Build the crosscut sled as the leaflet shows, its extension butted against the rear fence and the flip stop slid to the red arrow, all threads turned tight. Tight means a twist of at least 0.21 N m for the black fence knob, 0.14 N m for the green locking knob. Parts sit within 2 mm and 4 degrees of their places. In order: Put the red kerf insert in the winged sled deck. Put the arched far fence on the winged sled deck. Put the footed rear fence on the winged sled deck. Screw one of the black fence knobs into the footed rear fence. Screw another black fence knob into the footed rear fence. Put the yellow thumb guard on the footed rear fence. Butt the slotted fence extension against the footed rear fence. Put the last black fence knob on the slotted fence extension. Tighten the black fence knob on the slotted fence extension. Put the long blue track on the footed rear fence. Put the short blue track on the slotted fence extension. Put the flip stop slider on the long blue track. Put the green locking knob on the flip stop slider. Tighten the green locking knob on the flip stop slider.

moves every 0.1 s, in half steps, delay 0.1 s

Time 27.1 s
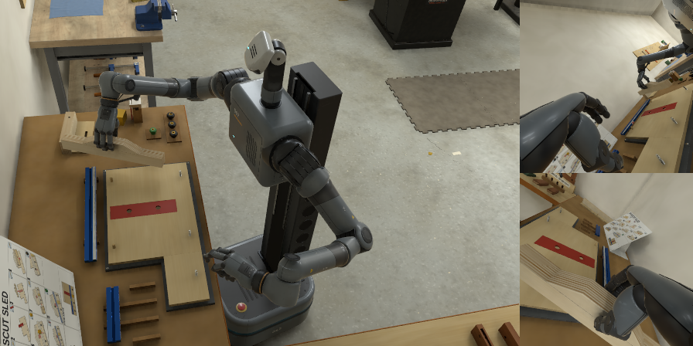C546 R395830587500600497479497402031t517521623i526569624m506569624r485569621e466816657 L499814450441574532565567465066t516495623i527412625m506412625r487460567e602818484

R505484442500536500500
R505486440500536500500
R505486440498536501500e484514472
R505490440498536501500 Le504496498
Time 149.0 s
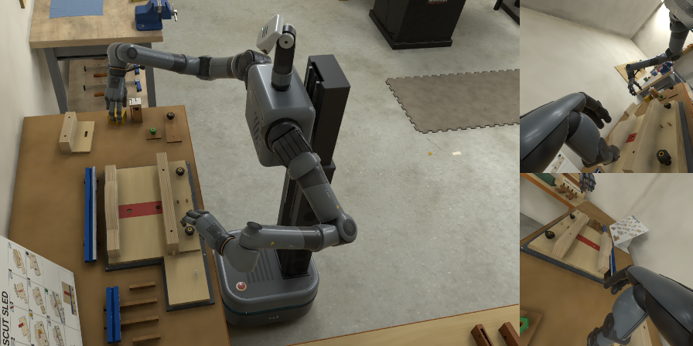C546 R394829632500600497489497401078t517500623i528594625m506594624r487540567e474807682 L480814485451574545555567450041t516482624i526424625m506424625r485425621e589816490

R449530589
R459538571
R470542552
R482542531501500502500 L502500499
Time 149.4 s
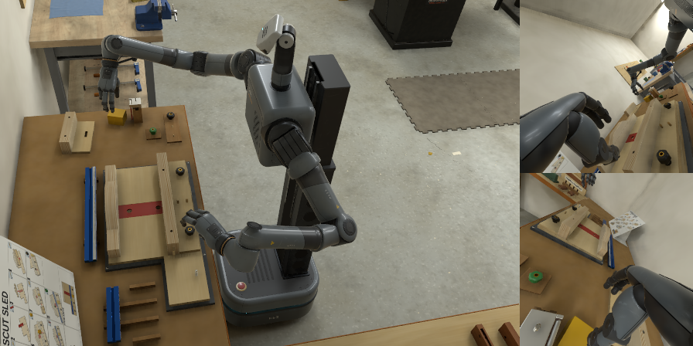C546 R383835652500600497489497401078t517500623i528594625m506594624r487540567e469802681 L480814485451574545555567450041t516482624i526424625m506424625r485425621e589816490

R491534513
R497518504
R500506500
R503500501 L498500501
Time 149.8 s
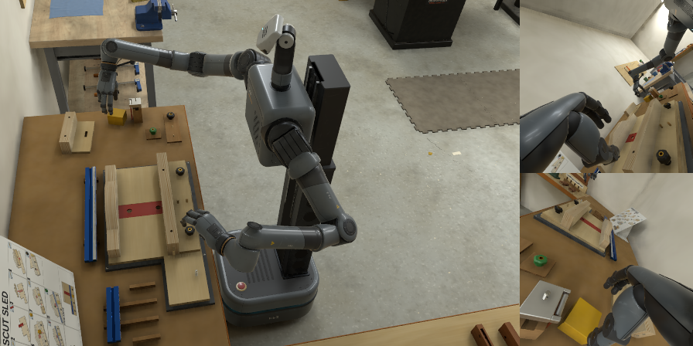C546 R381843656500600497489497401078t517500623i528594625m506594624r487540567e467802679 L480814485451574545555567450041t516482624i526424625m506424625r485425621e589816490

hold
hold
hold
R506520504
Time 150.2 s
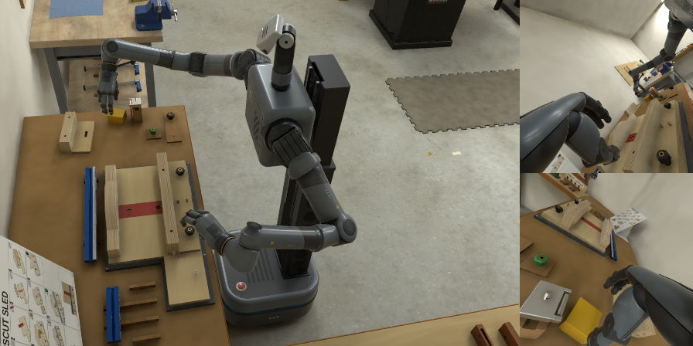C546 R381843656499600497489497401078t517500623i528594625m506594624r487540567e467802679 L480814485451574545555567450041t516482624i526424625m506424625r485425621e589816490

R512542507
R513552509
R510552506
R504546505
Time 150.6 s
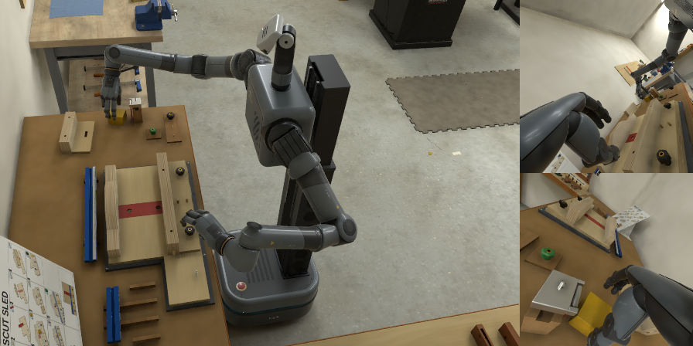C546 R383850657500600497489497401078t517500623i528594625m506594624r487540567e470805680 L480814485451574545555567450041t516482624i526424625m506424625r485425621e589816490

R501534502
R500518500
hold
hold
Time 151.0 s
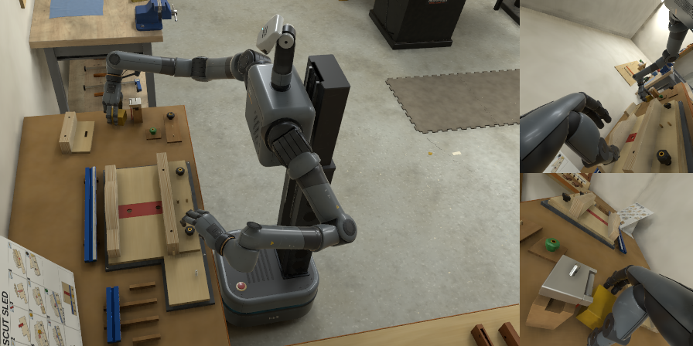C546 R384858658500600497489497401078t517500623i528594625m506594624r487540567e470807678 L480814485451574545555567450041t516482624i526424625m506424625r485425621e589816490

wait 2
Rt500507500i499494500m500494500
Rt500512500i499489500m500489500
Rt500513500i499488500m500488500
Rt500512500i499488500m500488500
Rt500501500i500499500m500499500
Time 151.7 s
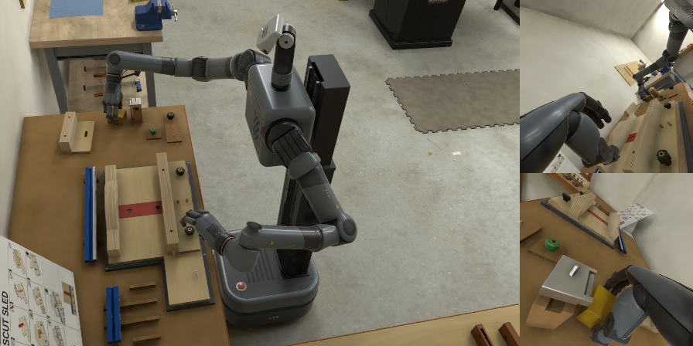C546 R384858658500600497489497401058t517510623i527584625m506584625r487540567e470807678 L480814485451574545555567450041t516482624i526424625m506424625r485425621e589816490

Rt500507500i500497500m500497500r500500499
Rt501520497i499492499m500492498r500500497
Rt502532493i499485498m500485496
Rt502531493i499485498m500485496r500500497
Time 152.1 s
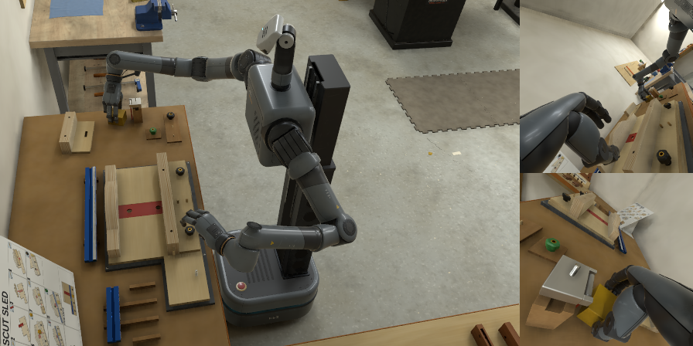C546 R384858658500600497489497401050t517514624i527580625m506580625r487541565e470807678 L480814485451574545555567450041t516482624i526424625m506424625r485425621e589816490

Rt503532492i499481497m500482495r500500497
hold
Rr500500497
Ri499483497r500500497
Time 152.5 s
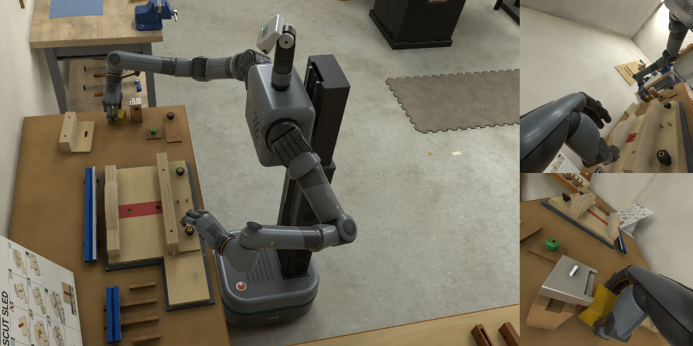C546 R384858658500600497489497401048t516515624i527579625m506580624r487541562e470807678 L480814485451574545555567450041t516482624i526424625m506424625r485425621e589816490

R501490497t504531492m500484496
R500470496t503530493i499484497r500501497
R502456477500498500500t503529493m500485496
R507452446500494500500t503528494i499485498 L502500499
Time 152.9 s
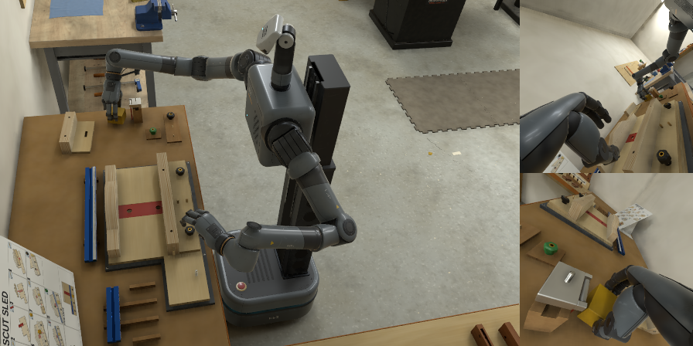C546 R383853657499600497489497401048t516515624i526579625m506579624r487541558e470807679 L480814485451574545555567450041t516482624i526424625m506424625r485425621e589816490

R513454416502492499500t503527494m500486497r500501499
R514454396499492498500i499486498 L501500497
R516454386499492498500t503526495
R521456386500492500500r500501500
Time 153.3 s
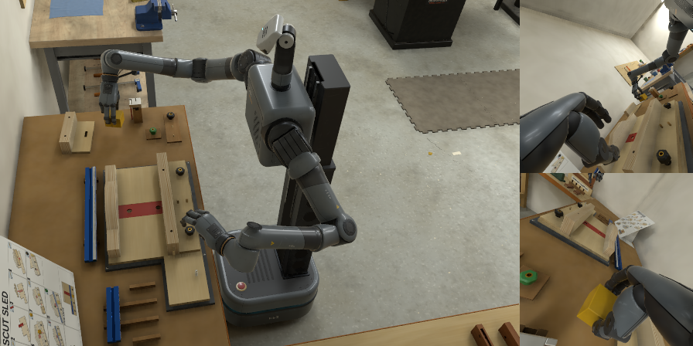C546 R386843638500600497495497400048t516515624i527579625m506580625r486542556e470808677 L480814485451574545555567450041t516482624i526424625m506424625r485425621e589816490

R527458390500492500500
R534460391499492498500
R539460392497492499500
R544462393498492501500
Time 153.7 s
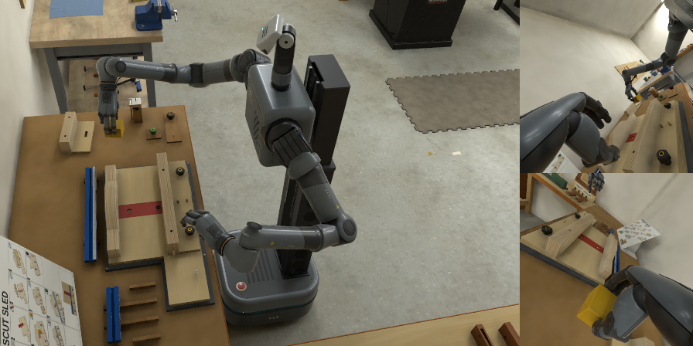C546 R392834613501600498501498400048t517514624i526579625m506579625r486543556e467809671 L480814485451574545555567450041t516482624i526424625m506424625r485425621e589816490

R550464396500492500500t503527494
R558466399500492500500
R567468404500492500500
R573470407497492499500t503529494i499485498
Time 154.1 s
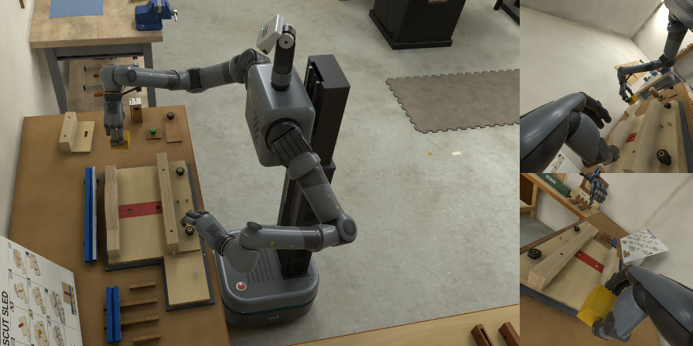C546 R404826590500600498507498400048t517515624i526579625m506579625r486543556e464811665 L480814485451574545555567450041t516482624i526424625m506424625r485425621e589816490

R578474414497492499500
R586478417499492498500
R592482423500494500500
R597486429500494500500
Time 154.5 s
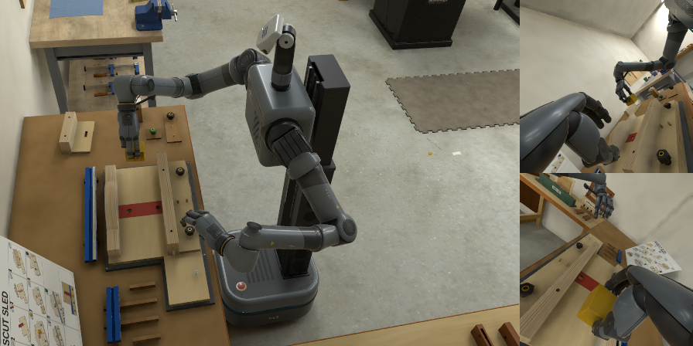C546 R422821570501600498513498401048t517515624i526579625m506579625r486543556e463813658 L480814485451574545555567450041t516482624i526424625m506424625r485425621e589816490

R601492434499492498500
R606498438499492498500
R607508445500494500500
R607520451498494501500
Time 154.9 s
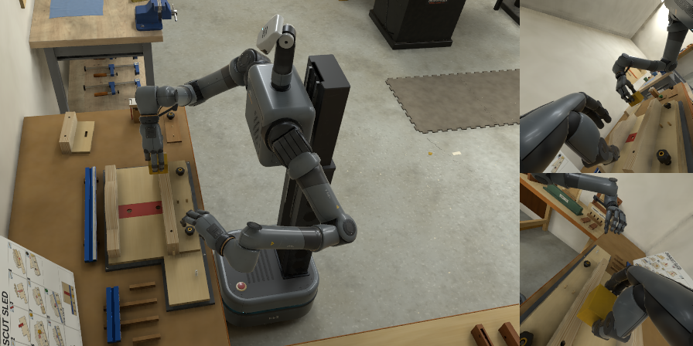C546 R444819556501600498518498402048t517515624i526579625m506579625r486543556e464817652 L480814485451574545555567450041t516482624i526424625m506424625r485425621e589816490

R598534460497494499500
R582548467499494498500t503528494i499486498
R559556476
R536554487
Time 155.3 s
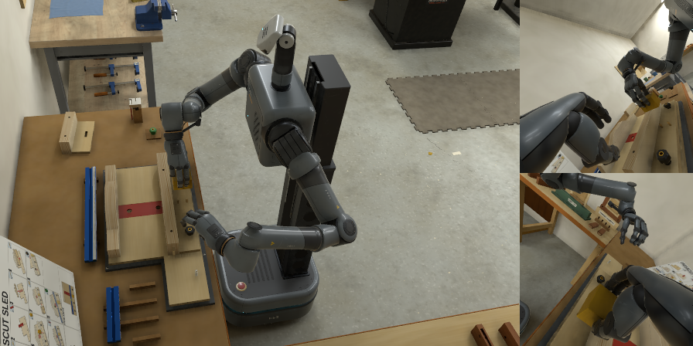C546 R464828547501600498522498403048t517515624i526579625m506579625r486543556e469822648 L480814485451574545555567450041t516482624i526424625m506424625r485425621e589816490

R518546496
R506534499
R502522499
hold
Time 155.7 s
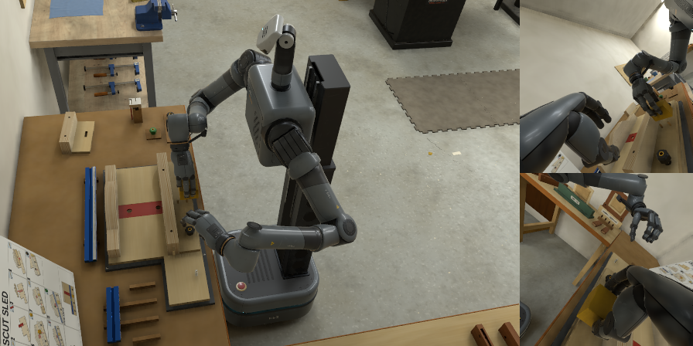C546 R468837546501600498522497403048t517515624i526579625m506579625r486543556e473826650 L480814485451574545555567450041t516482624i526424625m506424625r485425621e589816490

hold
hold
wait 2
R482504495499498503500
R467510491498498505500
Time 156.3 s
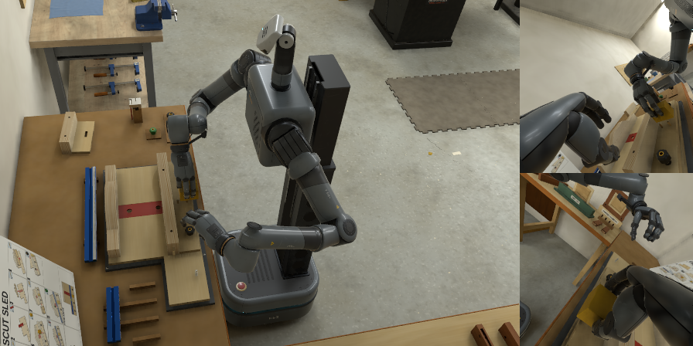C546 R468838546501600497522497403048t517515624i526579625m506579625r486543556e473826650 L480814485451574545555567450041t516482624i526424625m506424625r485425621e589816490

R475520494498500505500
R488524497
R496516500
hold
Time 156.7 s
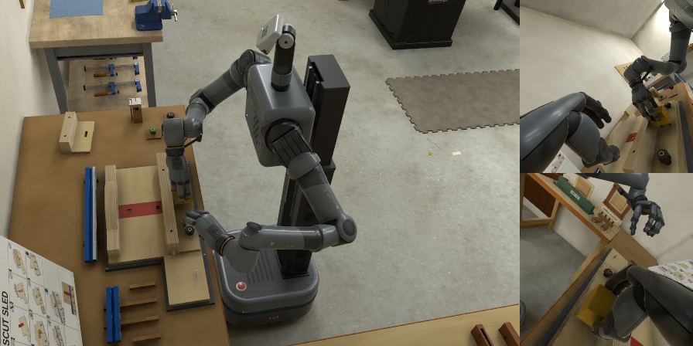C546 R463842544498600497523497403048t517515624i526579625m506579625r486543556e473826650 L480814485451574545555567450041t516482624i526424625m506424625r485425621e589816490

hold
hold
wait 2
R503500501
R502504499501502497500
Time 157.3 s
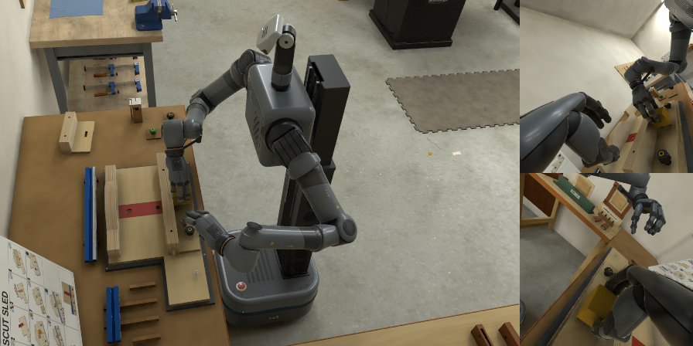C546 R463842544498600496523497403048t517515624i526579625m506579625r486543556e473826651 L480814485451574545555567450041t516482624i526424625m506424625r485425621e589816490

R500508500
R500510500500500500500
R500510500
R500510500
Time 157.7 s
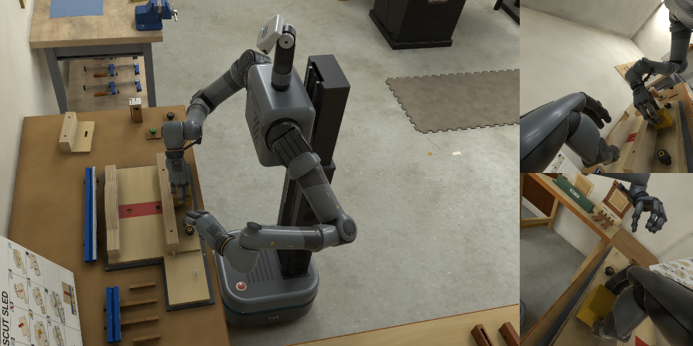C546 R463844544499600497522497403048t517514624i526579625m506579625r486543556e474826651 L480814485451574545555567450041t516482624i526424625m506424625r485425621e589816490

R500514500 L500500500
R499512498
R502510499
R502508499
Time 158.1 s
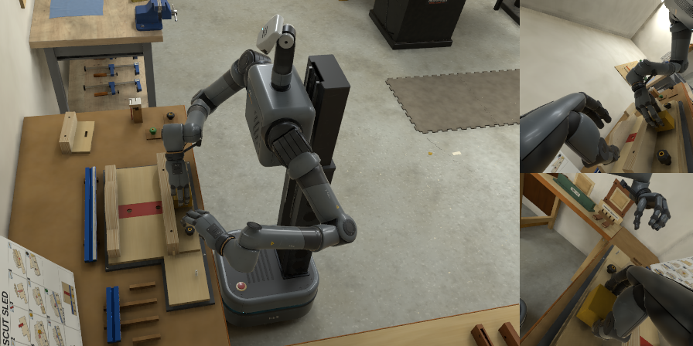C546 R463847544499600497522497403048t517514624i526579625m506579625r486543556e474827651 L480814485451574545555567450041t516482624i526424625m506424625r485425621e589816490

R502510499
R502508499
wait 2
Rt501514498i499493499m500493498
R500506500t499500500i500500501m500499500
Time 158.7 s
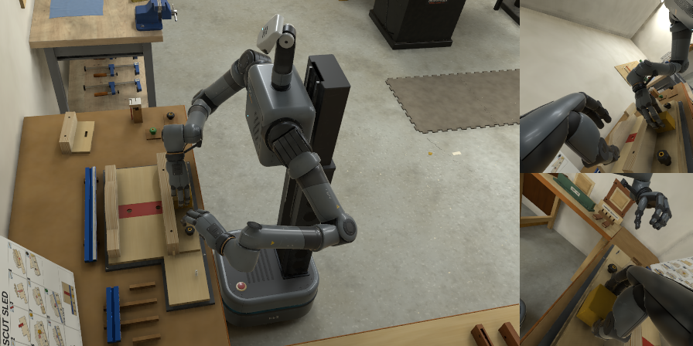C546 R463848544498600497522497403048t517514624i526579625m506579625r486543556e475827651 L480814485451574545555567450041t516482624i526424625m506424625r485425621e589816490

Rt500499500i500501500m500501500
R500504500t500499500i500502500m500502500
Rt500499500i500502500m500502500
Rt500498500i500503500m500503500
Rt501494500i501506500m500506500r500498504
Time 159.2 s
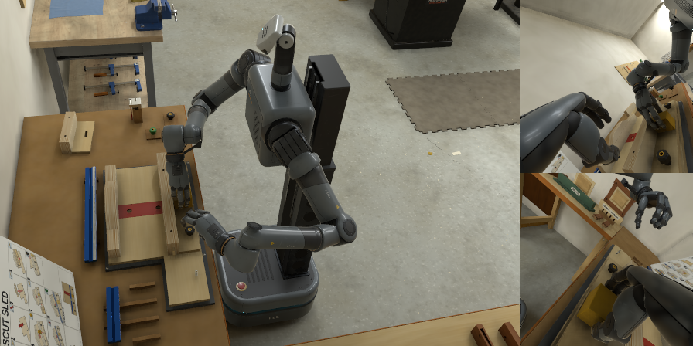C546 R463848544499600497522497403054t516511624i527581625m506581625r486543556e475827651 L480814485451574545555567450041t516482624i526424625m506424625r485425621e589816490

R500496500t501495500i500504500m500504500r500497506
R500486500t500497500r500498507
R500476500t499500500r500499506
R500472500t500501500
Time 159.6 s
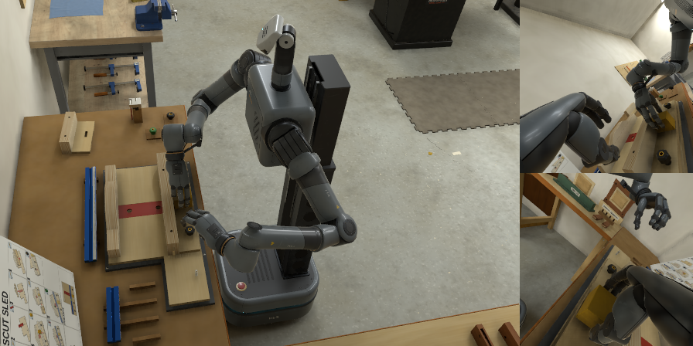C546 R463846544499600497522497403063t517506624i527586625m506586625r487540563e475827651 L480814485451574545555567450041t516482624i526424625m506424625r485425621e589816490

R500472500
R500482500r500500501
Rr500500501
hold
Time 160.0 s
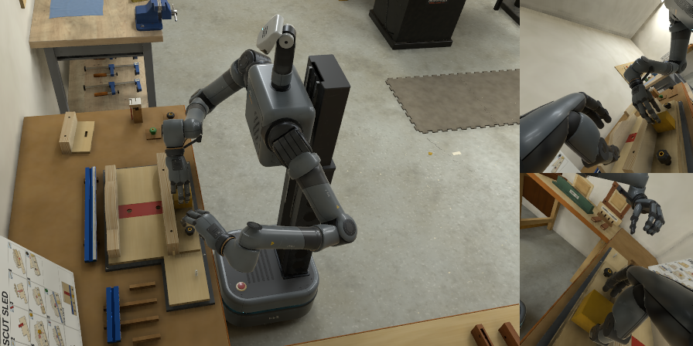C546 R463842544498600497522497403062t517507624i527586625m506586625r487540566e473826650 L480814485451574545555567450041t516482624i526424625m506424625r485425621e589816490

hold
R499484503 L486502489496490497500t500505500i500495500m500495500r500495500
R495466509 L470504474495478494500t500510500i501490500m500489500r499489500
R486452522 L456506463493464490500t500511500i501489500m500488500r499488500
R476442538 L445508455490452485500
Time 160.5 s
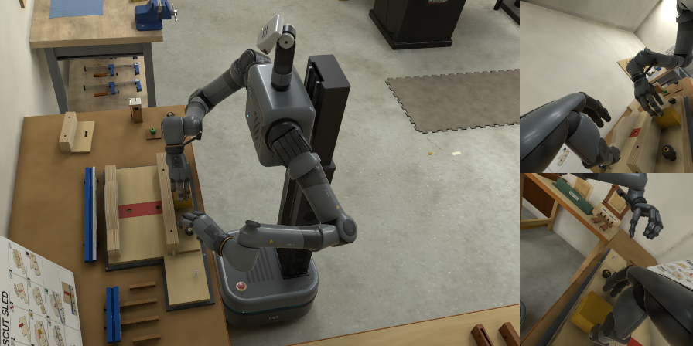C546 R463838545498600497522497403062t517507624i527586625m506586625r487540567e472825650 L477814482449576540560564453050t516487624i527420625m506420625r484420621e589815489

R465440561 L444510452491444482500
R457442576 L445510455491442482500
R454452584e501484548 L451508462493446481500
R455462586e509488547 L453506467495450485500
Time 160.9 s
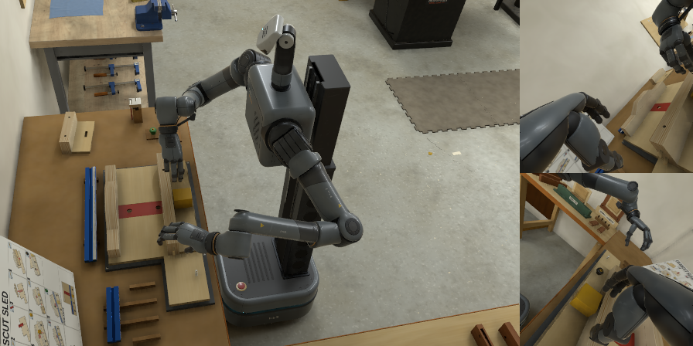C546 R455825557498600496522497403062t517507624i527586625m506586625r487540567e469820657 L465817471450585515583552478065t516494624i527413625m506412625r484412621e591805483

R457468591499502498500 L452508465497448484500
R459470599495506498500 L451508462499444483500
R461474609489510496500 L450510460502442481500
R466478614485514496500e563512563 L448512461504440480500
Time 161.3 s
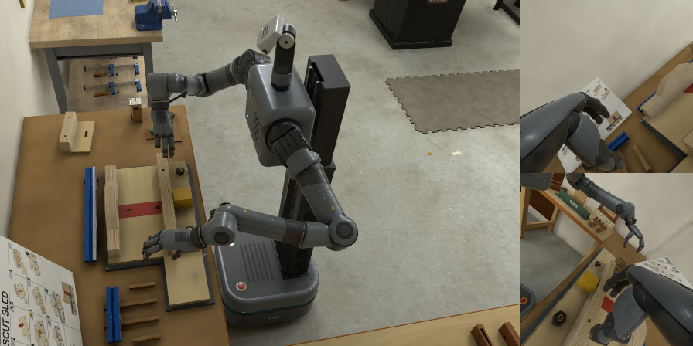C546 R446817577499600494520494402062t517507624i527586625m506586625r487540567e474818670 L455820462461592496591539512065t516494624i527413625m506412625r484412621e583803476

R471482616480518496500 L449512458504440480500
R478484617476522496500 L451512457507442481500
R486488620473524495500 L452514456510442484500
R493492621471524496500e600534519 L455516457513442485500
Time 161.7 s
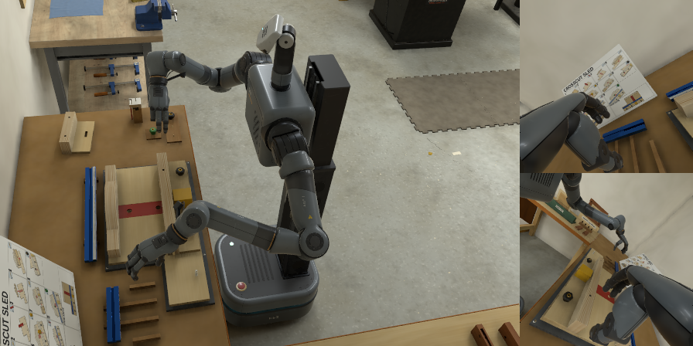C546 R440813602499598478507478403062t517507624i527586625m506586625r487540567e491822683 L444823453480597488582524553065t516494624i527413625m506412625r484412621e561807469

R498496621471526499500e602536500 L456520459513442485500
R502498621470528501500e599534490 L457522456514442487500
R509502616468530502500 L463524464514454491500
R514506608469528504500 L472528478508470494500
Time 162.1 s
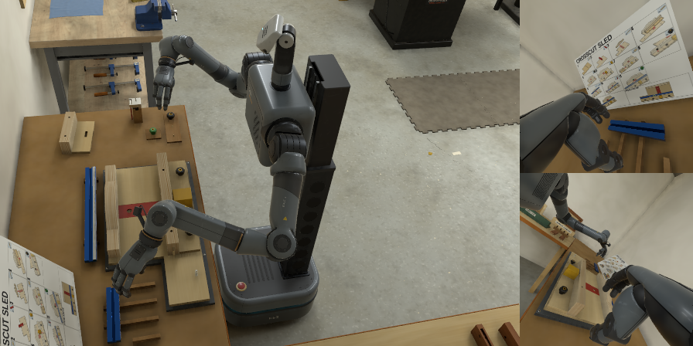C546 R440811628492590457488456411062t517507624i527586625m506586625r487540567e513829684 L435827444495600493553509585065t516494624i527413625m506412625r484412621e538807468

R516508594473524504500 L487520486503484496500
R514512580476522505500 L497508495500494500500
R511516559482516504500
R508518540488510503500
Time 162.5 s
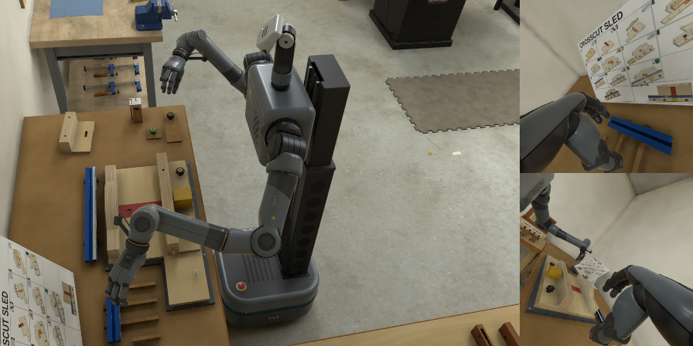C546 R442812648479578441474437426062t517507624i527586625m506586625r487540567e528834677 L431831441499600497540503592065t516494624i527413625m506412625r484412621e530808470

R504514522494506501500 L500500500500500500500
R500506509
R501502502 L498500501
hold
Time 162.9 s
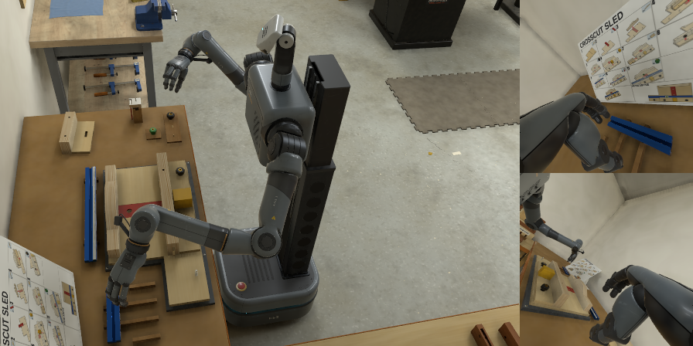C546 R443814654474574438471433432062t517507624i527586625m506586625r487540567e532836675 L431831441499600497540504592065t516494624i527413625m506412625r484412621e530808470

R500500500
hold
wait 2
B500500497
B500500490
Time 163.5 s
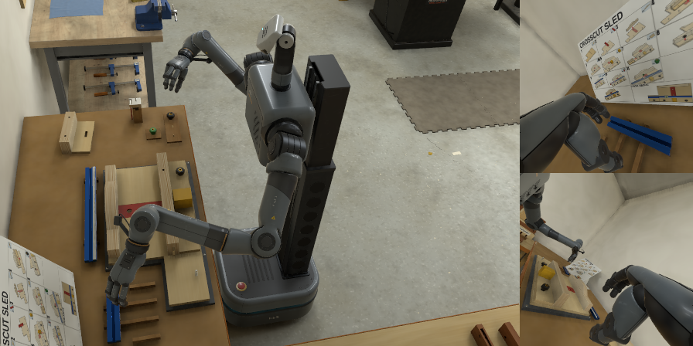C546 R443814654475574438471433431062t517507624i527586625m506586625r487540567e532835675 L431831441499600497540504592065t516494624i527413625m506412625r484412621e530808470

B500500480
R501500502 B500500470
R502500504 L499500503 B500500461
L497500504 B500500454
